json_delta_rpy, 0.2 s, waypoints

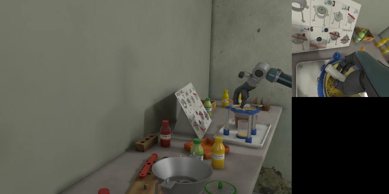R 658 -55 184, -4 8 -100, 99 9 -3, 17, tips 15 34 124, 23 68 125, 6 64 125, -10 43 56, -22 42 50. Base. Camera -640 843 540, 94 -27 -20, -28 -96 -1

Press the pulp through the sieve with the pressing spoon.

{"arm": {"position": {"x": 0.1, "y": 0.2, "z": 0.1}, "rotation": {"roll": -0.2, "pitch": -0.1, "yaw": -0.3}, "grip": 0.19, "thumb": {"thumb_x": 0.1, "thumb_y": -1.0, "thumb_z": 0.0}, "index": {"index_x": 0.0, "index_y": 1.6, "index_z": 0.1}, "middle": {"middle_x": 0.0, "middle_y": 1.0, "middle_z": 0.1}, "ring": {"ring_x": -0.1, "ring_y": 0.2, "ring_z": -0.1}, "little": {"little_x": 0.4, "little_y": 0.0, "little_z": -0.1}}, "base": {"forward": 0.0, "left": -0.1, "turn_left": 0.0}}
